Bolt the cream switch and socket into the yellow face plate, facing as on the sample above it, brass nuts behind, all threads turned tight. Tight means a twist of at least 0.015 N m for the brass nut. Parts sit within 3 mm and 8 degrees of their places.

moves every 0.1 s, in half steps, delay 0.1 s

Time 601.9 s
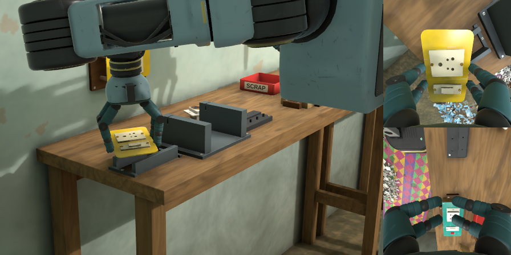C518 R565572621500600500421500561014t519485609i519515609m481515609r481485610e637518590 L470593520505600504588493546075t519546631i519454631m481454631r481546631e459528446

L503500501498386495500
L500500500498386495500
L500500500496384495500
L502500499495384493500
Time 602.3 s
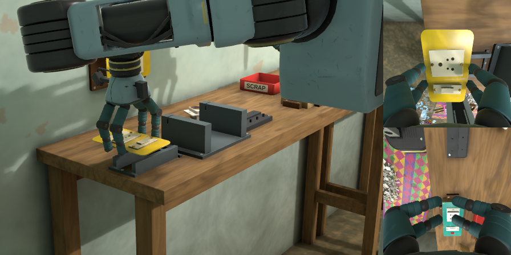C518 R565572621500600500421500561014t519485609i519515609m481515609r481485610e637518590 L470592520505600505543493590075t519546631i519454631m481454631r481546631e459529445

L503502501495384493500
L503502501495386493500e499500472
L503502501493386494500
L503502501493386494500
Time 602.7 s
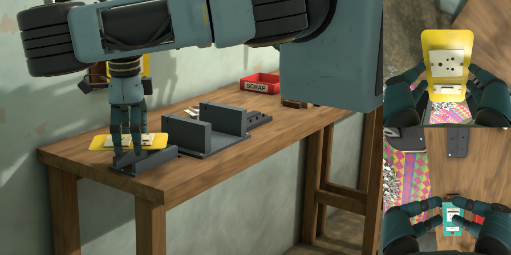C518 R565572621500600500421500561014t519485609i519515609m481515609r481485610e637518590 L470593520505600506488495599075t519546631i519454631m481454631r481546631e459529445

L503502501493386494500
L503504501496390495500
L500506500496400495500
L500506500497430497500
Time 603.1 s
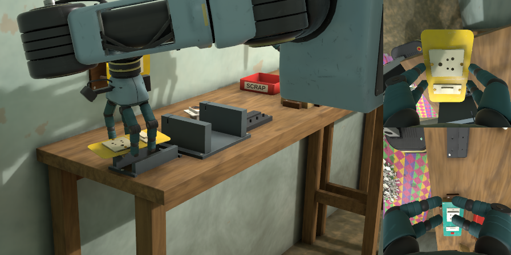C518 R565572621500600500421500561014t519485609i519515609m481515609r481485610e637518590 L470593520505600506429499570075t519546631i519454631m481454631r481546631e459531444

hold
hold
hold
L503500501500498500500
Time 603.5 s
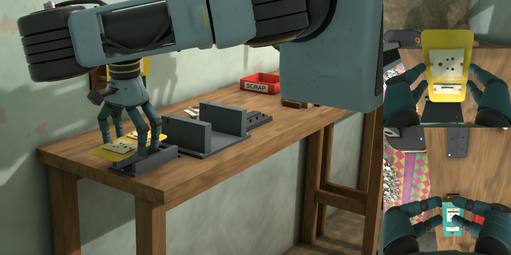C518 R565572621500600500421500561014t519485609i519515609m481515609r481485610e637518590 L470593520504600506422500562075t519546631i519454631m481454631r481546631e459531444

hold
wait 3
L503504503
L503508501
L503512501500502500500
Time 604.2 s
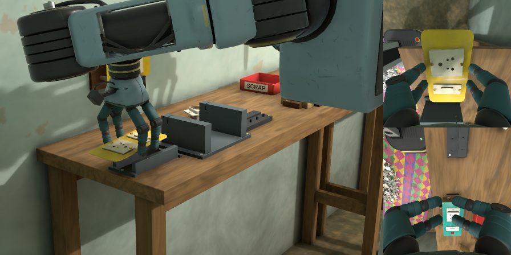C518 R565572621500600500421500561014t519485609i519515609m481515609r481485610e637518590 L470593520505600506421500562075t519546631i519454631m481454631r481546631e459531444

L503516501
L503516501
L503516501
L503516501
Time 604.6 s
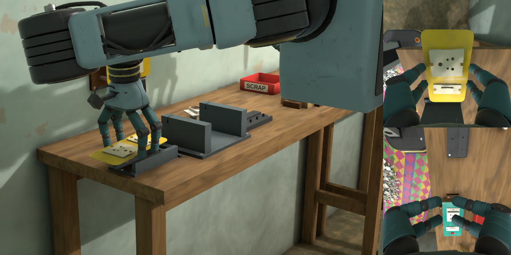C518 R565572621500600500421500561014t519485609i519515609m481515609r481485610e637518590 L470596520505600506422500562075t519546631i519454631m481454631r481546631e459532444

L503516501
L503516501
L503516501
L503516501
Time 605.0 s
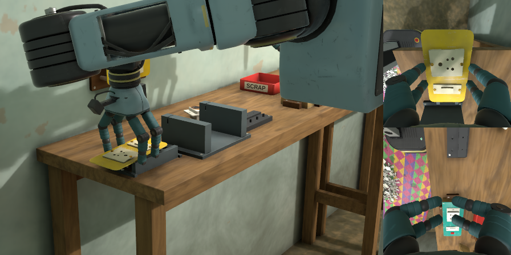C518 R565572621500600500421500561014t519485609i519515609m481515609r481485610e637518590 L470598520505600506422500562075t519546631i519454631m481454631r481546631e460533444

L503512503
L503508503
L504504505
L506502504
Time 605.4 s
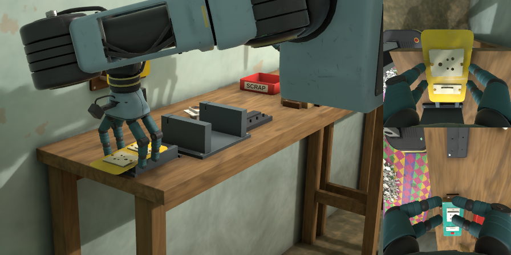C518 R565572621500600500421500561014t519485609i519515609m481515609r481485610e637518590 L470600520505600506422500562075t519546631i519454631m481454631r481546631e460534445

L506502504
hold
hold
L503502503t500494500i500509500m500510500r500490500
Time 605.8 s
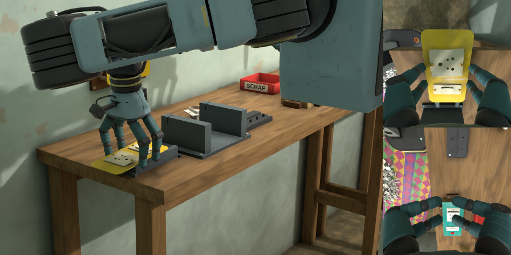C518 R565572621500600500421500561014t519485609i519515609m481515609r481485610e637518590 L470600520505600506422500562075t519546631i519454631m481454631r481546631e460534445

Lt500497500i500504500m500504500r500496500
Lt500501500i500499500m500499500r500501500
Lt500503500i500497500m500497500r500503500
Lt500505500i500495500m500495500r500505500
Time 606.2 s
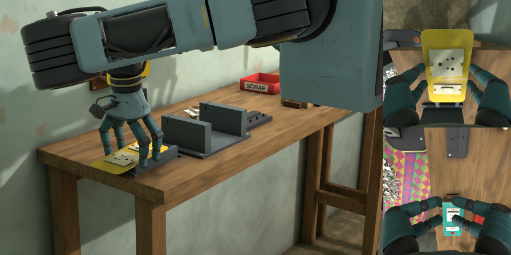C518 R565572621500600500421500561014t519485609i519515609m481515609r481485610e637518590 L470600520505600506422500562079t519547631i519452631m481453631r481548631e460534445

Lt500507500i500493500m500493500r500507500
L503502501t500505500i500495500m500495500r500505500
hold
hold
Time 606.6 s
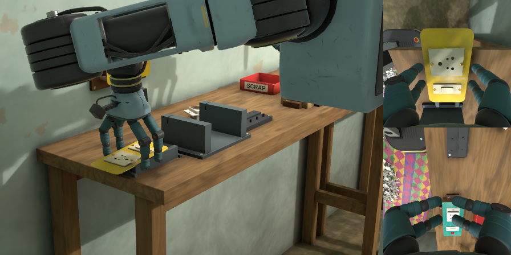C518 R565572621500600500421500561014t519485609i519515609m481515609r481485610e637518590 L470600520505600506422500562090t519553631i519447631m481447631r481553631e460534445

L503496501
L503488501
L503474501
L503464501
L503468501
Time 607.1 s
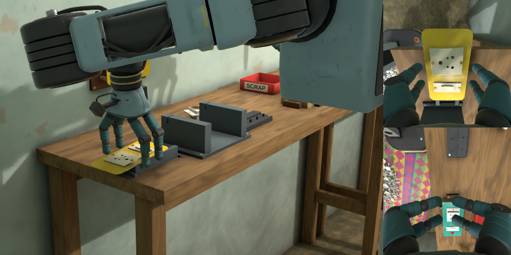C518 R565572621500600500421500561014t519485609i519515609m481515609r481485610e637518590 L470597520505600506422500562090t519553631i519447631m481447631r481553631e459533445

hold
hold
hold
hold
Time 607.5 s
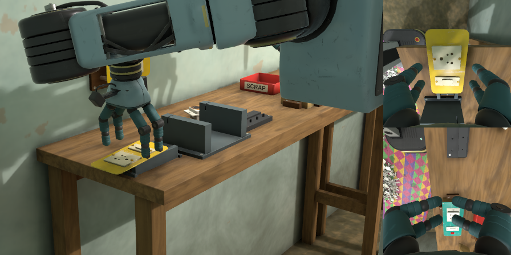C518 R565572621500600500421500561014t519485609i519515609m481515609r481485610e637518590 L470594520505600506422500562090t519553631i519447631m481447631r481553631e459532445

L501500502499480498500t500496500i500503500m500504500r500497500
L498500501498458496500t500488495i500511496m500513493r500489496
L498502501500440496500t500488494
L497502499500434496500t500485486i500512489m500516486r500488489
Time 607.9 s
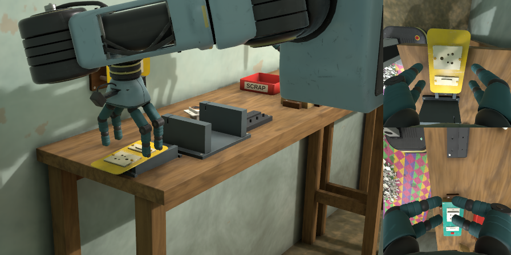C518 R565572621500600500421500561014t519485609i519515609m481515609r481485610e637518590 L470594520505600506414501552077t519546629i519452630m481454629r481548630e459532444

L497502499500432496500t500484484i500517483m500516484r500483483e498498466
L497500497500432496500t500487486i500515484m500513486r500485484
L497500497500432496500t500490491i500512488m500510490r500488488
L496500495500432496500t500491495i500509492m500509494r500491492
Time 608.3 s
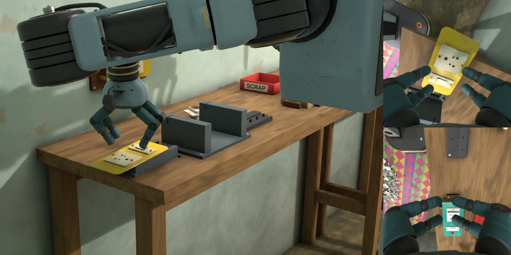C518 R565572621500600500421500561014t519485609i519515609m481515609r481485610e637518590 L469594520505600509401504512040t519527611i519471613m481472612r481529613e459532443

L495502493501430497500t500490498i500508496m500509497r500492496
L495502493501430497500t500490499i500509498m500510499r500491498
L497502493501432497500t500495500i500510499m500505500r500490499
L496502491501432497500t500496500i500506500m500505500r500494500
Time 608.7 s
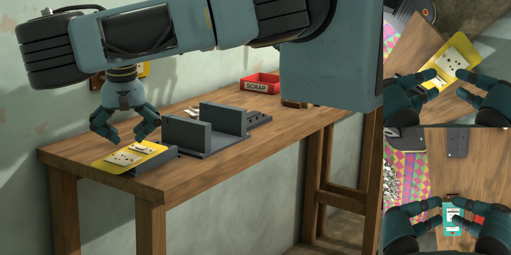C518 R565572621500600500421500561014t519485609i519515609m481515609r481485610e637518590 L468594519502599511404505473019t519516609i519481610m481482609r481519610e459533440

L498502490501432497500t500499499i500501499m500501499r500499499
L498500490501432497500t500497498i500502498m500504498r500498498
L499500487499432498500t500499500i500501500m500501500r500499500
L499502487499430498500t500498500i500504499m500503499r500496499
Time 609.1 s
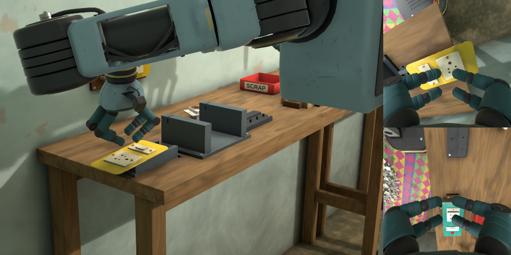C518 R565572621500600500421500561014t519485609i519515609m481515609r481485610e637518590 L467594517500599512421507439014t519514608i519484608m481485608r481516608e459534438

L501502487499430498500t500498499i500505498m500504498r500495498e502498464
L501502487500432500500t500501501i500501501m500500501r500499501e502496469
L501502487500438500500t500501501
L502502490498448501500e504508470
